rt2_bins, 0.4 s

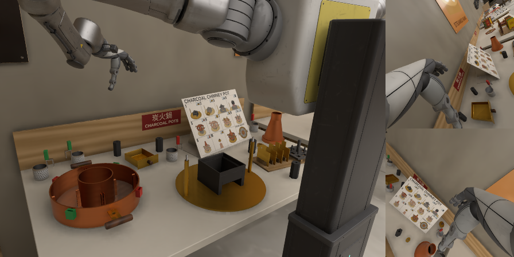R 478 -460 523, 9 3 -100, 95 30 9, 104, tips 9 -10 133, 25 112 135, 7 113 135, -11 113 131. L 596 278 398, 18 -26 -95, -55 77 -31, 104, tips 7 24 126, 25 -125 127, 6 -126 127, -11 -127 123. Base. Camera -380 656 577, 76 -55 -34, -57 -82 3

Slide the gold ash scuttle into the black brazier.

0 151 163 97 134 110 182 0 128 128 128 128 128 128 128 128 128 128 128 128 151 90 68 145 140 101 0 128 131 128 128 129 129 128 130 129 128 129 129 128 128 128
